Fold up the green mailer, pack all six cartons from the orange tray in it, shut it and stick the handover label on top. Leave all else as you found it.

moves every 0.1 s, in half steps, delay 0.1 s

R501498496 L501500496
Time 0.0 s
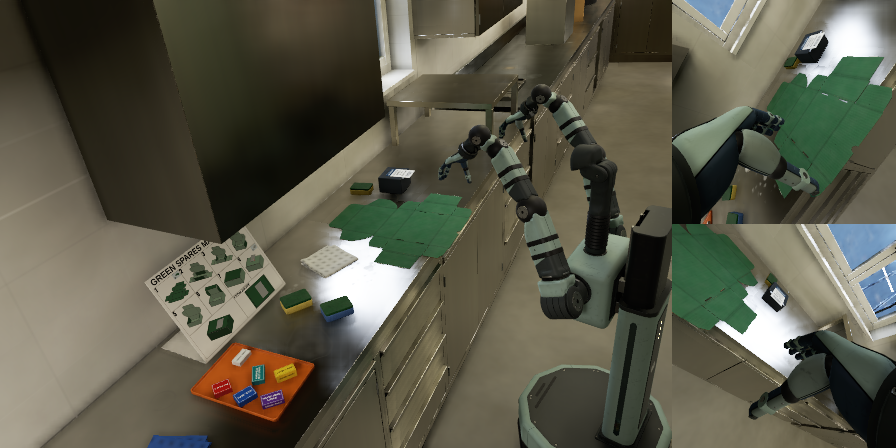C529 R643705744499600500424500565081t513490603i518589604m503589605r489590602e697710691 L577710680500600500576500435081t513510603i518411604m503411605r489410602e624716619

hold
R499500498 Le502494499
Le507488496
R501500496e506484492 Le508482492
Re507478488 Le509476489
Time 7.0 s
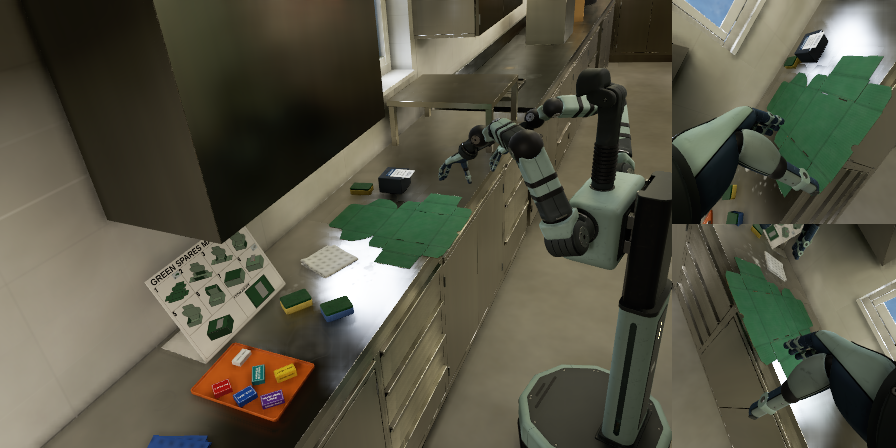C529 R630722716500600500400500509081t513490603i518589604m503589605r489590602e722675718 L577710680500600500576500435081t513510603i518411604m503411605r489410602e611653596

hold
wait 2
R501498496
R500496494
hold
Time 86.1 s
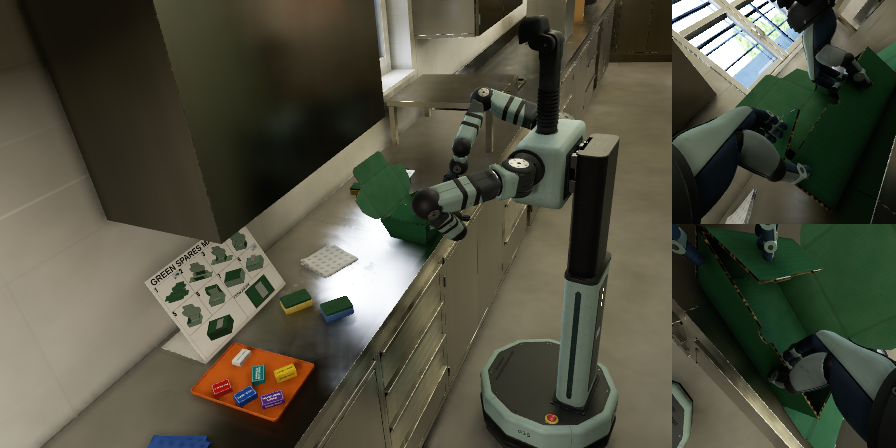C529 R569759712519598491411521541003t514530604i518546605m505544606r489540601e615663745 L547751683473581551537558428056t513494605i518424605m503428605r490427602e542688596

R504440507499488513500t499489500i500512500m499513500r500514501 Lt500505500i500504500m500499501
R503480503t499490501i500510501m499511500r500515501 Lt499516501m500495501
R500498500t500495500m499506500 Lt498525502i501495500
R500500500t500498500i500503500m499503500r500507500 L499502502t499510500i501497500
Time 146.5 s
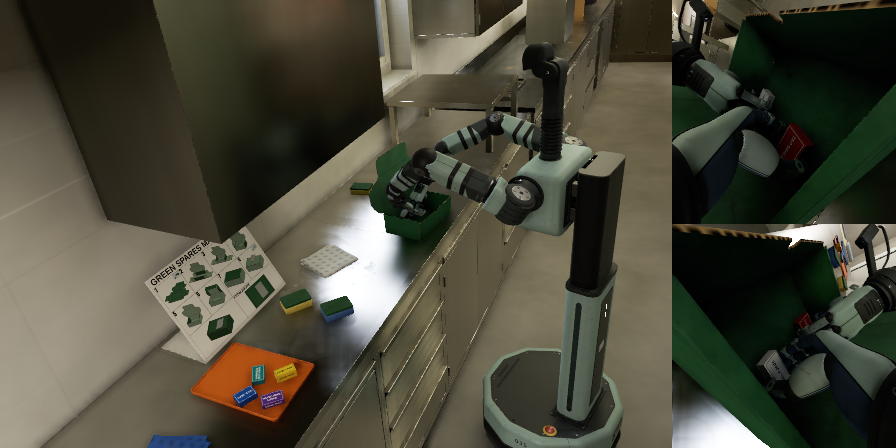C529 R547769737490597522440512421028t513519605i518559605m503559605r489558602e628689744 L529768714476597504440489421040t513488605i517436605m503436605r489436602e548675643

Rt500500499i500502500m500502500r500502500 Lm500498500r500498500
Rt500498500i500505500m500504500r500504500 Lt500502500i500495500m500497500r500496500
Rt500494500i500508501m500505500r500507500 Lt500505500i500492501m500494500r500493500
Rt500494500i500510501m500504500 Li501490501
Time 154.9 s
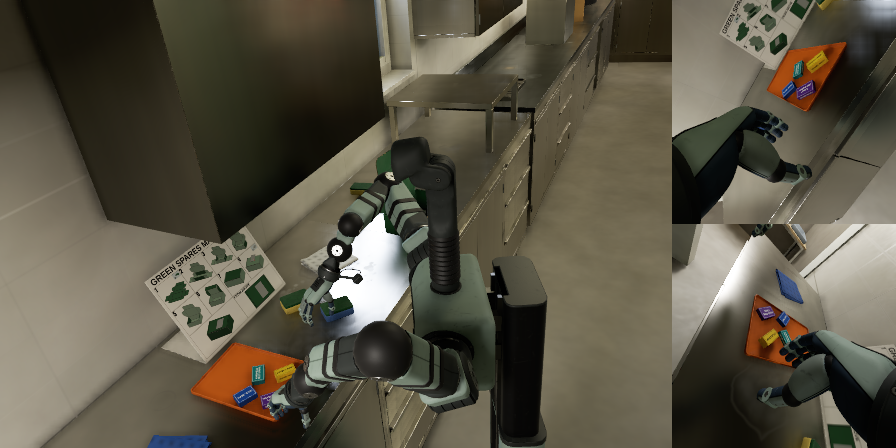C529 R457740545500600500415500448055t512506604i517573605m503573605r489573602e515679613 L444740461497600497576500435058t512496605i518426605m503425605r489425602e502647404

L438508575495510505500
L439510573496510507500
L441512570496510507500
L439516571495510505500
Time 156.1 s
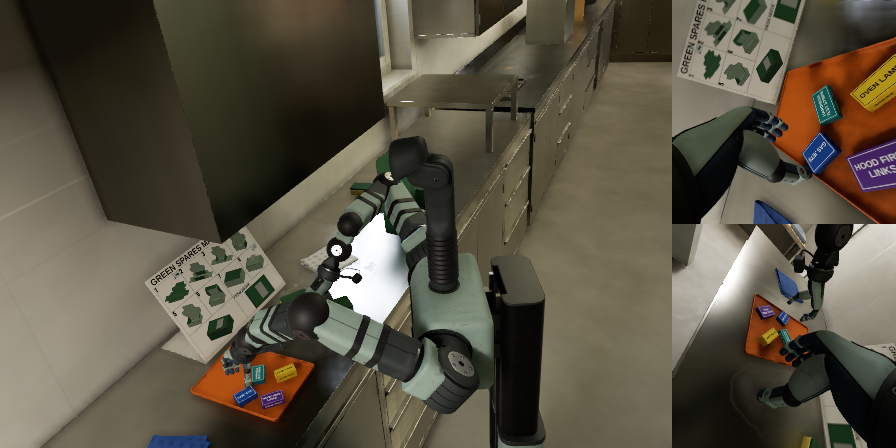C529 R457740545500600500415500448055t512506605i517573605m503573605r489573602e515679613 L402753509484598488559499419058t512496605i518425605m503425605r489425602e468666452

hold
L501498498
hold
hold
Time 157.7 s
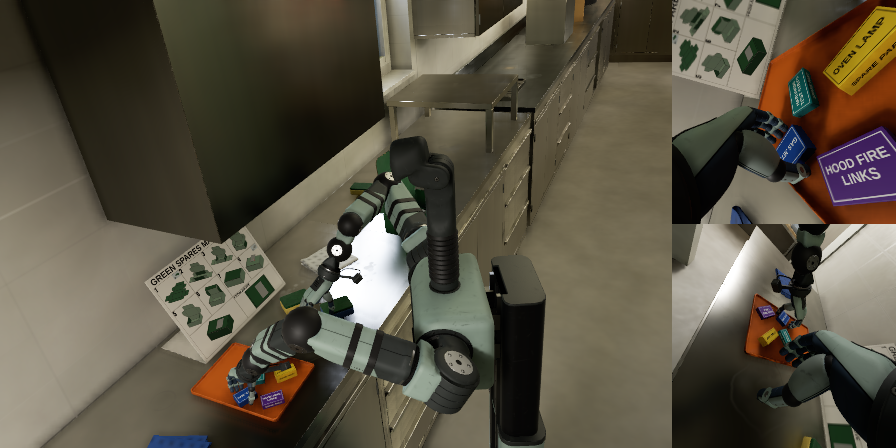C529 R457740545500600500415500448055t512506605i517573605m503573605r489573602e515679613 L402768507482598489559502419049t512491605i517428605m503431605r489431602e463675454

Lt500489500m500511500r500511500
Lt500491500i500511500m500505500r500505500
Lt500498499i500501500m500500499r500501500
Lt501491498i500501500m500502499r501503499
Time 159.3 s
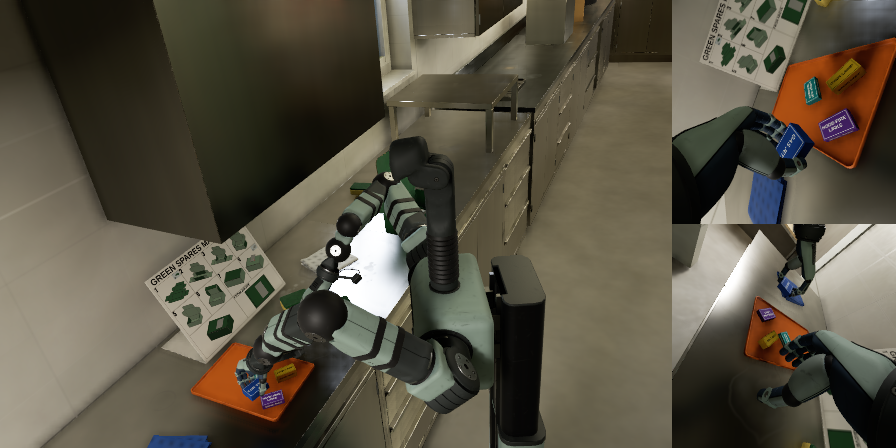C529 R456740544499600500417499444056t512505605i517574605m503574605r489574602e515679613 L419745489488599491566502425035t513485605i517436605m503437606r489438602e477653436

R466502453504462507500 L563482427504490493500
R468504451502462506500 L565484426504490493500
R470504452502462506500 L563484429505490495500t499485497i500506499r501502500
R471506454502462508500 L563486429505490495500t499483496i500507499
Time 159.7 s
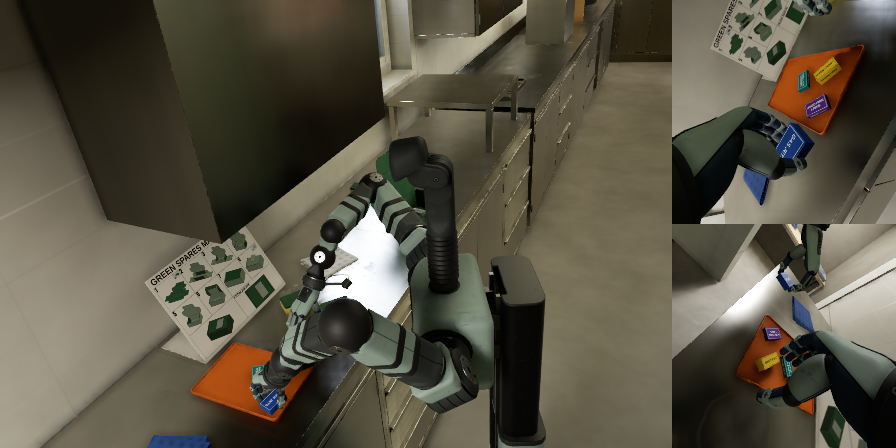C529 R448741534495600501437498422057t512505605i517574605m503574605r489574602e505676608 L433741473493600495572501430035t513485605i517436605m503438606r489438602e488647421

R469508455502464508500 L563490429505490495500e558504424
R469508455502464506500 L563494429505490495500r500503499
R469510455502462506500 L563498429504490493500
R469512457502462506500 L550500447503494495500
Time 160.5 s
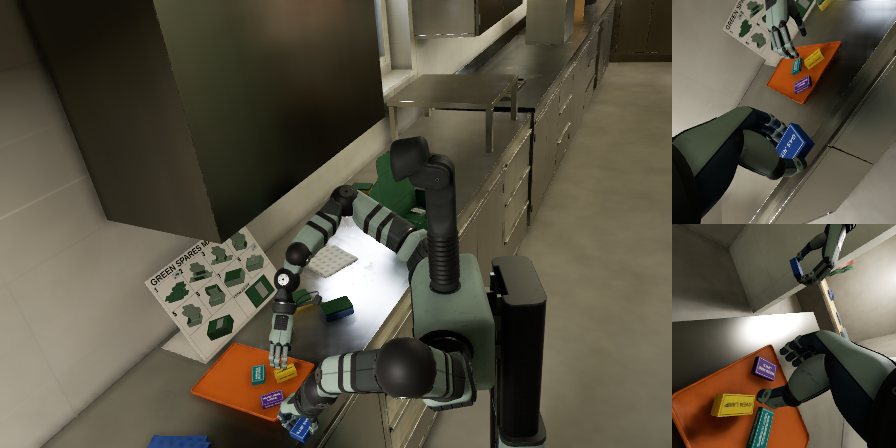C529 R433746514485599499490498401057t512505605i517574605m503574605r489574602e484675590 L451740453499600500578501438035t512485604i517436605m503437606r489438602e510649396

R469520457502462506500
R471520456502466508500e459520443
R474522459502468506500
R479518470501474504500
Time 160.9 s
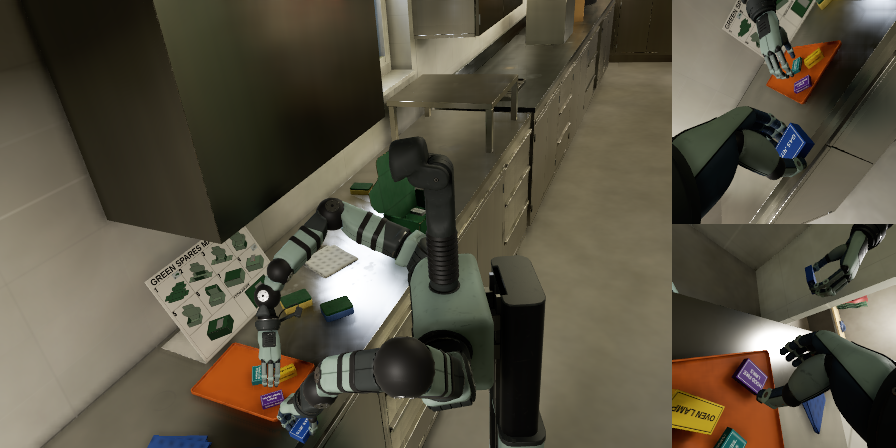C529 R425751504481598496518499402057t512505605i517574605m503574605r489574602e475677578 L451740452499600500578500438035t512485604i517436605m503437606r489438602e509649396

R487510485501486504500
R496502495499494502500
hold
hold
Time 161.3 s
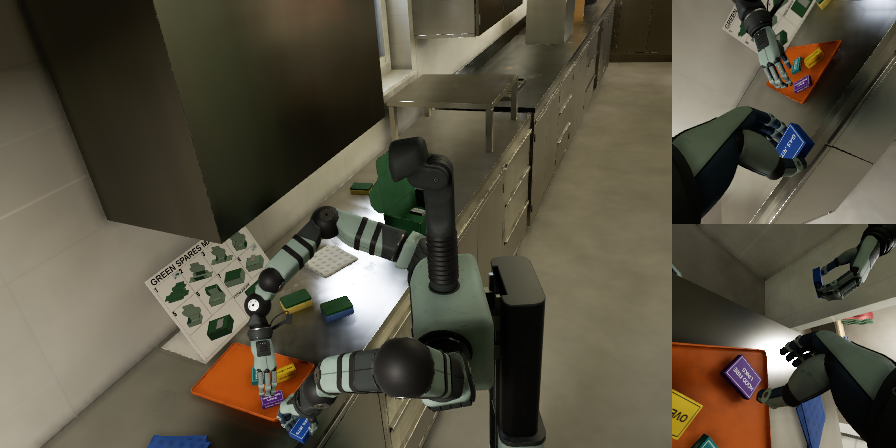C529 R422753500480598494528500404057t512505605i517574605m503574605r489574602e471679571 L451740452499600500578500438035t512485604i517436605m503437606r489438602e510649396

hold
R502500501
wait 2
R503500503
hold
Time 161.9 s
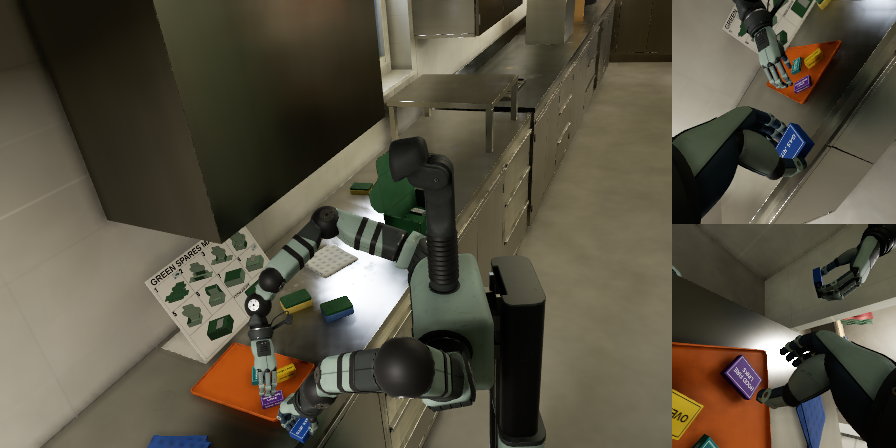C529 R422753501480598494528500404057t512505605i517574605m503574605r489574602e471680571 L451740453500600500578500438035t512485604i517436605m503437606r489438602e509649396

hold
hold
R502526516
R503552526
R503560520
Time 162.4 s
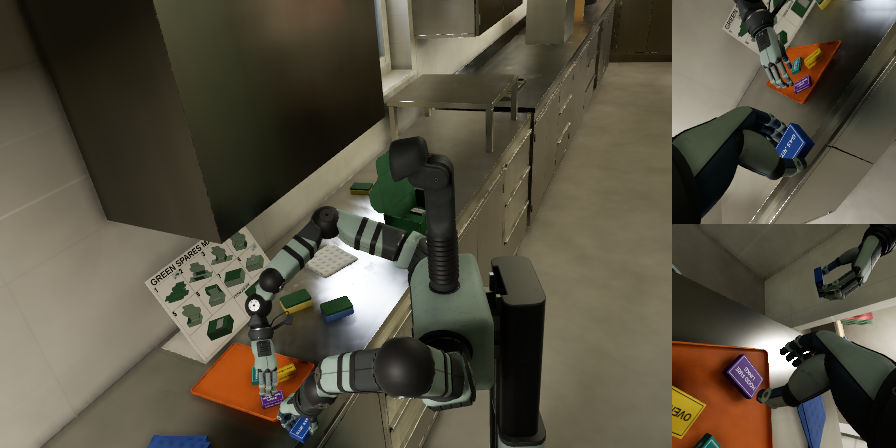C529 R422756502480598494528500404057t512505605i517574605m503574605r489574602e471681571 L451740452499600500578501438035t512485604i517436605m503437606r489438602e509649396

R503554510
R502540501
R502522499
R502508501
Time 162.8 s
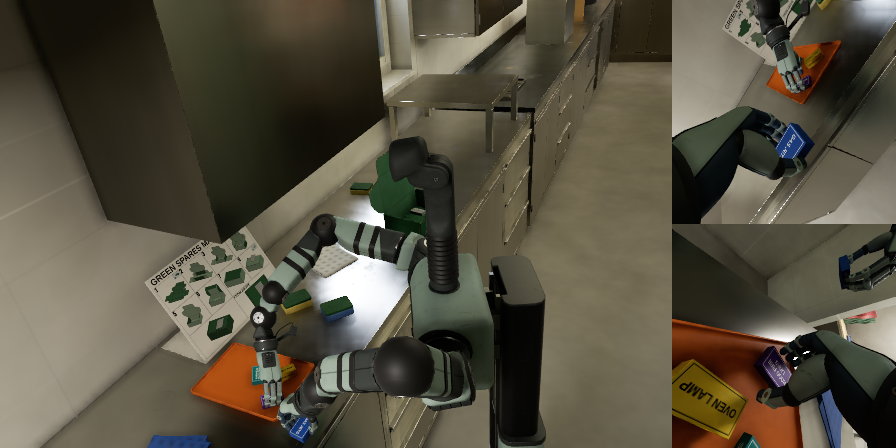C529 R423768505480598494528500404057t512505605i517574605m503574605r489574602e469687572 L451740453500600500578500438035t512485604i517436605m503437606r489438602e509649396

R502502501
hold
Rt500502500i500498500m500498500r500498500
Rt500505500i500495500m500495500r500495500
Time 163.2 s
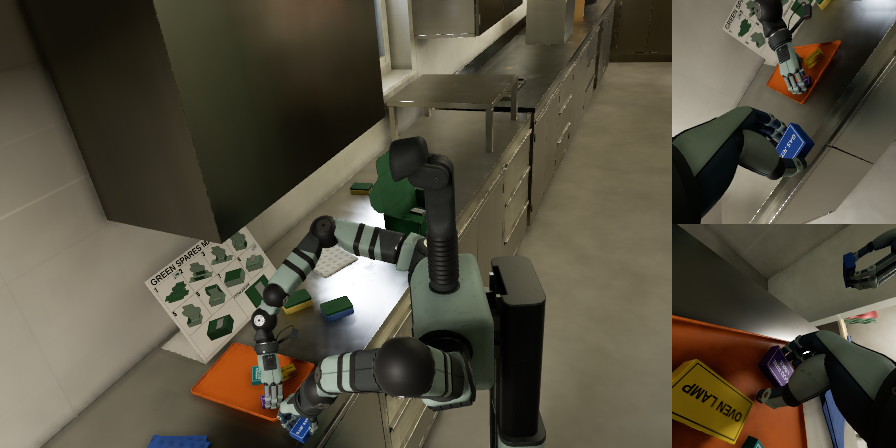C529 R423769504480598494528500404057t512505605i517574605m503574605r489574602e469687572 L451740453499600500578500438035t512485604i517436605m503437606r489438602e510649396

Rt500509500i500492500m500491500r500492500
Rt500511500i500489500m500489500r500490500
R502498501t500511500i500488500m500489500r500489500
Rt501500500i500499500m500499500r500494500
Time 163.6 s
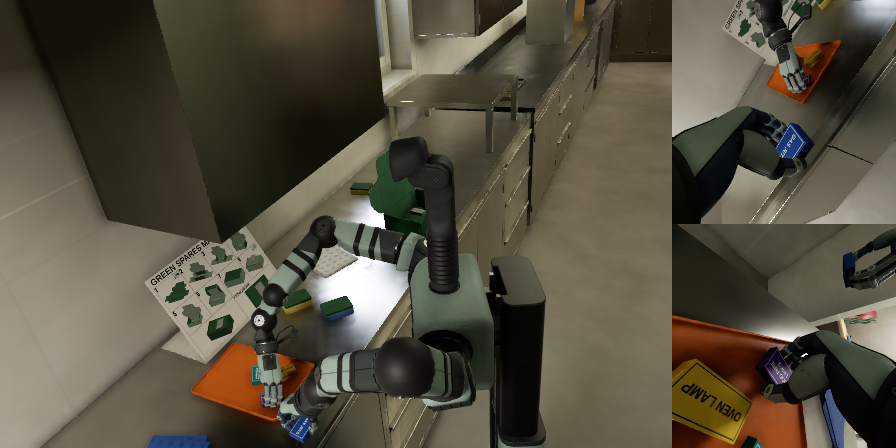C529 R423769504480598494528500404038t512514605i517565605m503564605r489565602e469687572 L451740453499600500578500438035t512485604i517436605m503437606r489438602e510649396

Rt501505499i500498499m500499499r500496500 Lt499483496m501508497r500502500
Rt501513498i500495499m501498499
Rt501517497i500491499m501496499r500497499
Ri500492499r500496499
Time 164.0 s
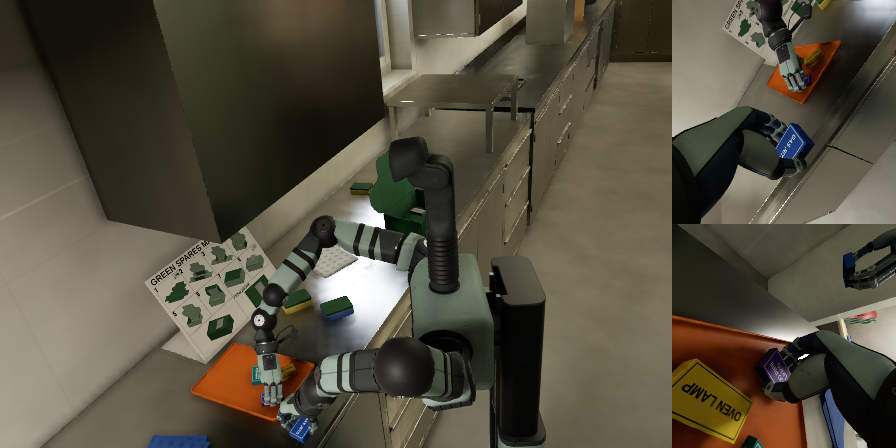C529 R423769504480598494528500404034t513516604i517563605m503563605r489561603e469687572 L451740453499600500578500438035t512485604i517437605m504437605r489437602e509649396

Rt500517496i500489498m500494499
Rm500493499
Rm500494499
R502496501
R502480501
R502458501
R502428501
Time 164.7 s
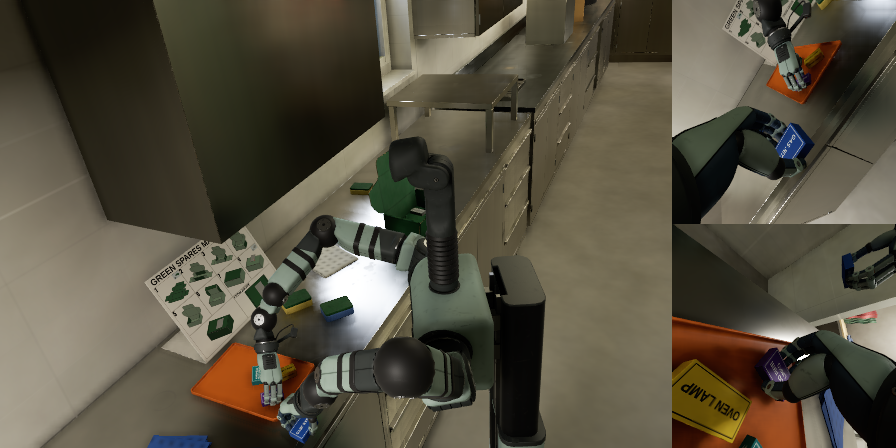C529 R423767504480598494528500404033t513517605i518562605m503562605r489559602e469686572 L451740453500600500578500438035t512485604i517437605m504437605r489437602e510649396

R505412505502502499500e517460510
R517430518501516498500e526470532
R530458533498530494500e533482553
R535472542496536493500
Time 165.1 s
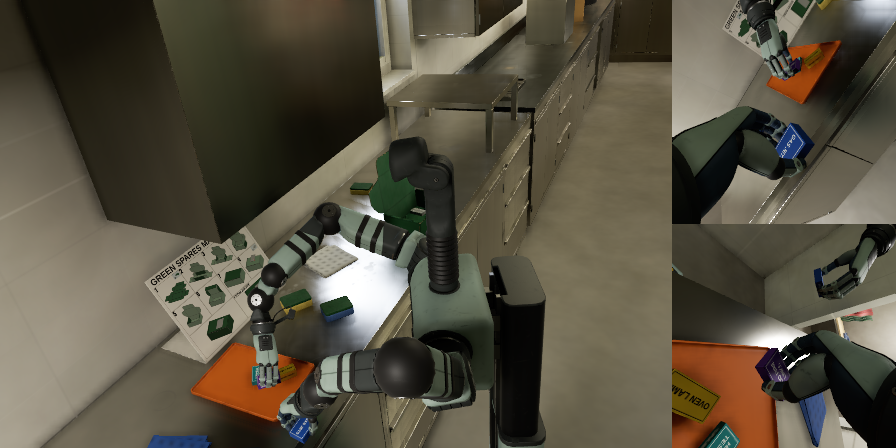C529 R424752506480598496523500403033t513517604i518562605m504562606r489558602e474678576 L451740452499600500578501438035t512485604i517437605m504437605r489437602e510649396

R535476544496538495500
R536478542498538494500
R535480538498536492500
R536480540498538492500
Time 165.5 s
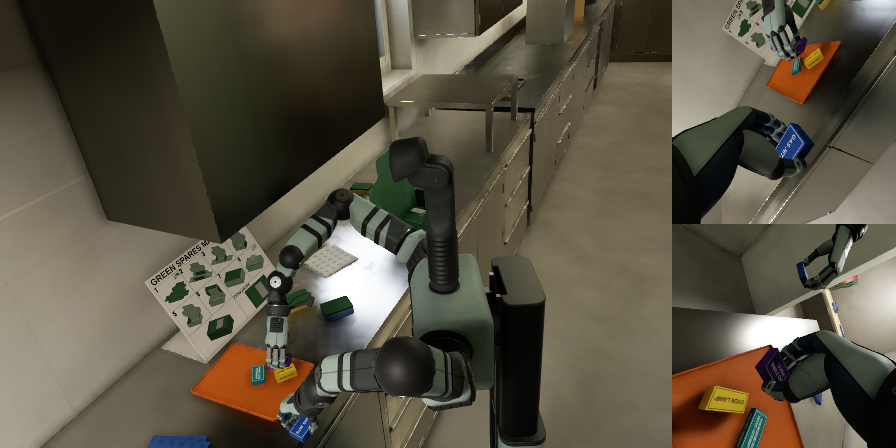C529 R431747515484599498494497400033t513517604i518562605m504562606r489558602e483676589 L451740453499600500578500438035t512485604i517437605m504437605r489437602e510649396

R536482542498538494500 L502498499
R535484542498536494500
R534486540498536494500
R534488540498536494500
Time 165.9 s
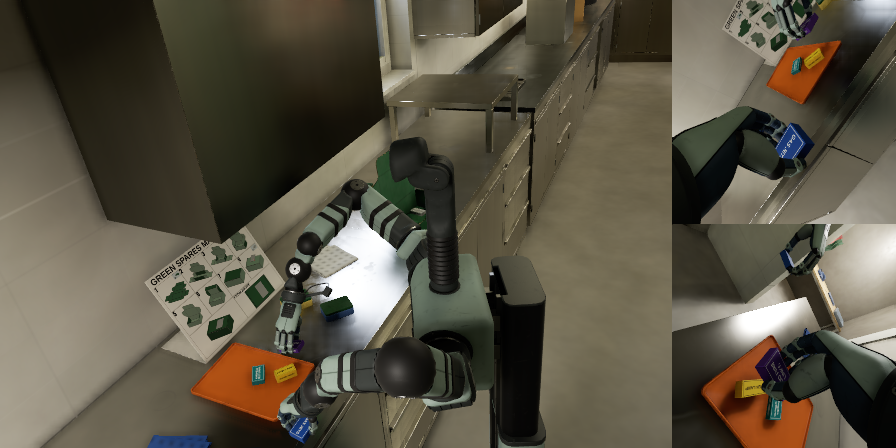C529 R439743524489599501466497406033t513517604i518562605m504562606r489558602e493675599 L451740453500600500578500438035t512485604i517437605m504437605r489437602e510649396

R536490540498536492500
R536492542498538492500
R534492540498536494500
R534494540498536494500
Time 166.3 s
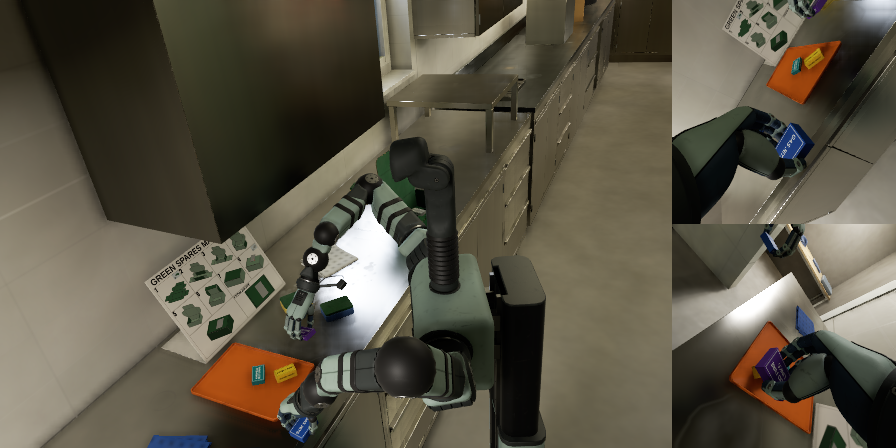C529 R447741533494600501440497420033t513517604i518562605m504562606r489558602e503675607 L451740453500600500578500438035t512485604i517437605m504437605r489437602e510649396

R535496542498538494500t501517496m500493498r501500500
R534498540498538494500e535516521
R533498537498534494500
R521498523499520496500
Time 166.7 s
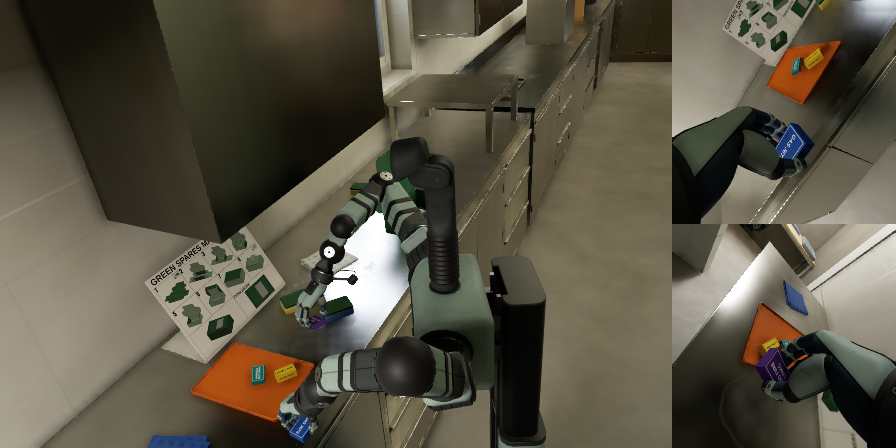C529 R454740543498600500420499440033t513517604i518562605m503562606r490558602e513678612 L451740453499600500578500438035t512485604i517437605m504437605r489437602e510649396

hold
Lt501483496
R501500498502500499500
hold
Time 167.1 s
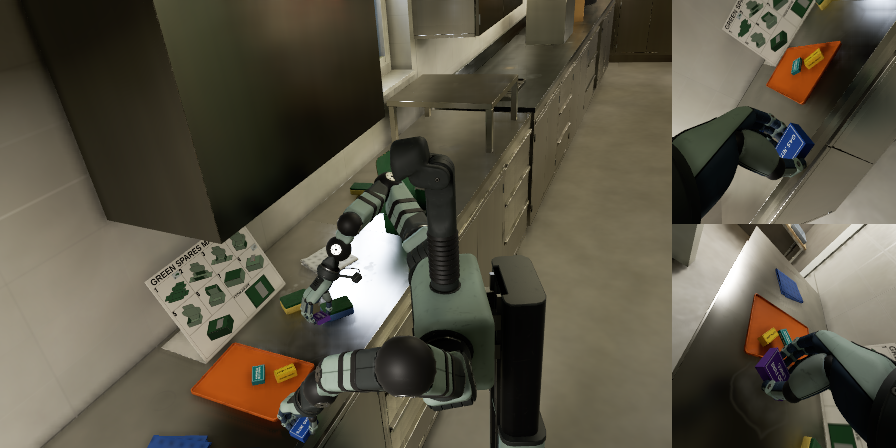C529 R457740546500600500415500447033t513517604i518562605m503562606r490558602e516679614 L451740453499600500578500438035t512485604i517437605m504437605r489437602e510649396

R502498499
B500499500
B498495497
B494487493
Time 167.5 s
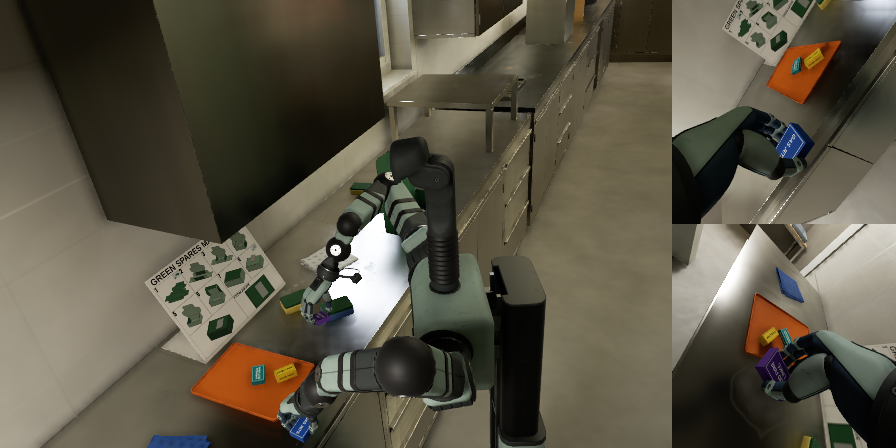C529 R457740546500600500415501448033t513517604i518562605m503562606r490558602e515679613 L451740453499600500578500438035t513485604i517437605m504438605r489438602e510649396

B490477488
B486468483
B483460478
B480453474
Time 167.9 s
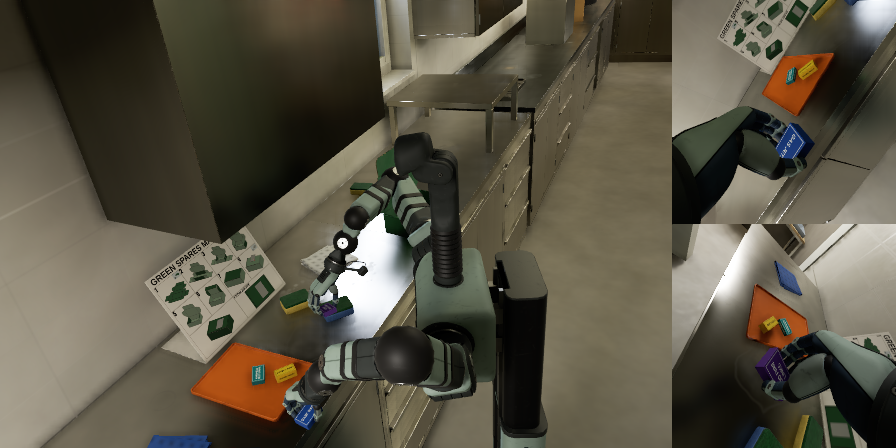C529 R463740557501600501413501451033t513517604i518562605m503562606r490558602e525679624 L454740464500600501576501435035t513485604i517437605m504438605r489438602e511649407

B477447471
B475443469
B473441467
B472440466
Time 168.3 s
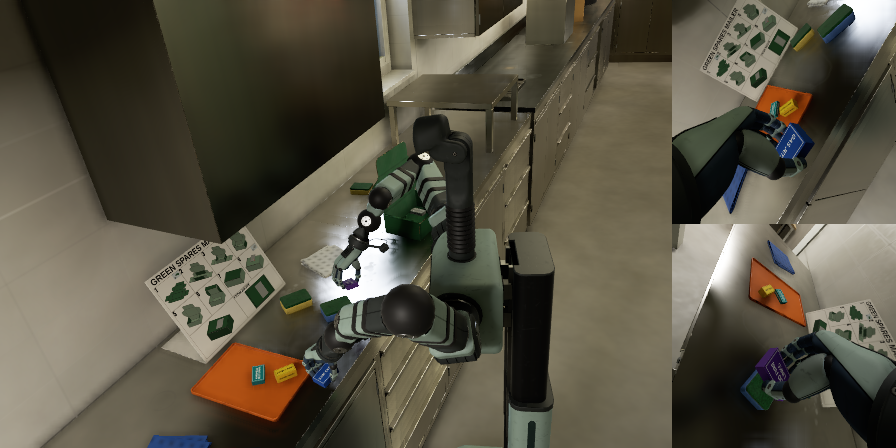C529 R480740587501600500409501458033t513517604i518562605m503562606r490558602e547679647 L464740495500600500570500429035t513485604i517437605m504438605r489438602e515649432

B473440466
B474441467
B476445470
B477449472
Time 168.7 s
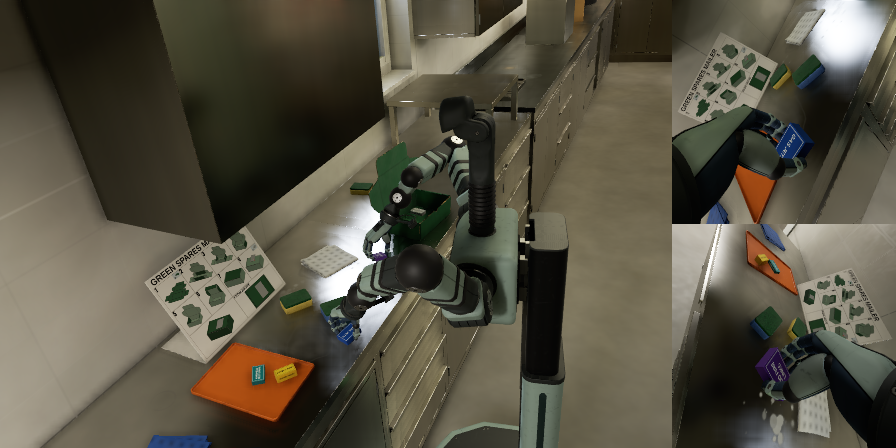C529 R505740620500600500405500468033t513517604i518562605m503562606r490558602e577679672 L479740530499600500562500422035t513485604i517437605m504438605r489438602e523649462

Lt499483496m500507498 B480455475
Rt502517496m500493497r500501501 B484463479
B487471484
B491479489
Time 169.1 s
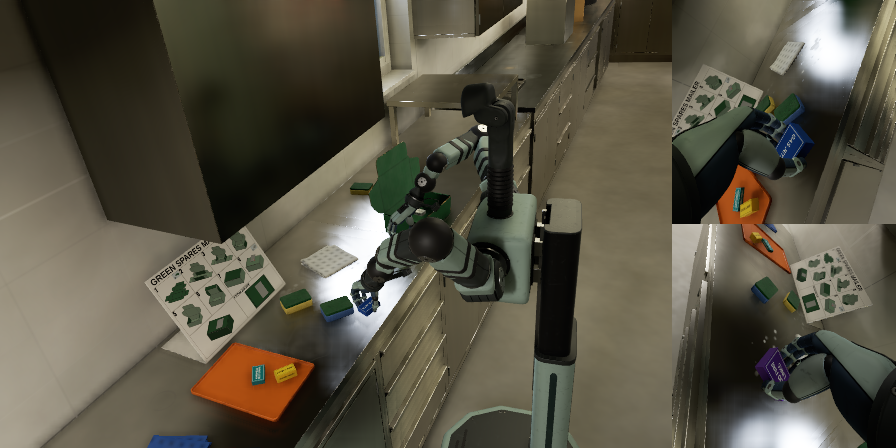C529 R526740643500600500403500475033t513517604i518562605m503562605r490558602e601679689 L493740556499600500556500417035t513485604i517437605m504437605r489438602e531649484

B495488494
Rr500500501 B499495497
B500492496
B499484492
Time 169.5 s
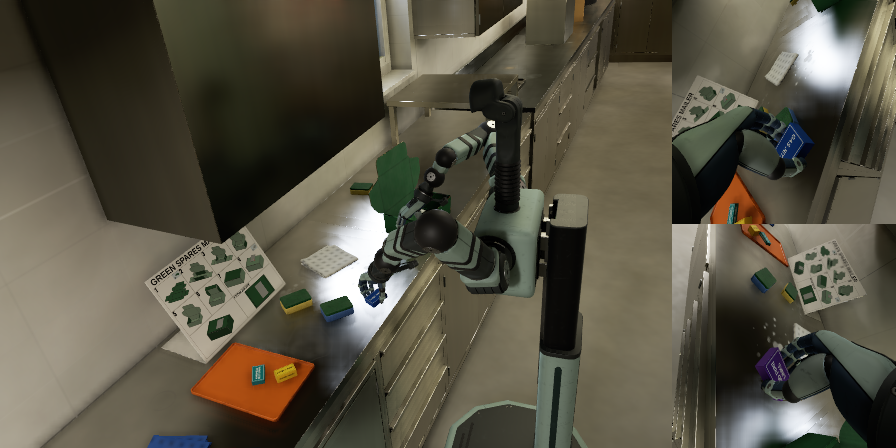C529 R532740649500600500403500478033t514517605i518562605m503562605r490558602e608678694 L497740563499600500554500416035t513485604i517437605m503437605r489438602e534650490

Ri499489498r500499500 B498474487
B497465482
B495457479
B495451476
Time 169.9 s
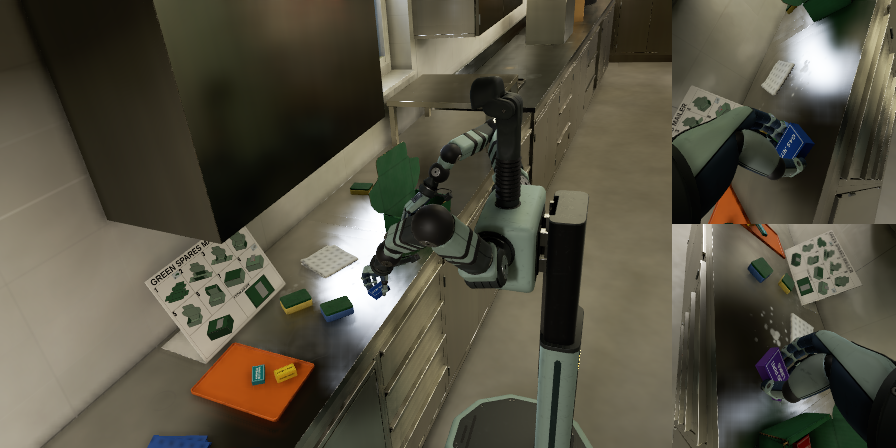C529 R541740663501600500402501482033t514517605i517562605m503562605r490558603e624679707 L502740579500600500550500413035t512485604i517437605m503437605r489438602e537649508

B494445473
B494442470
B494440469
Rt499517496i500489498r500499500 B493437468
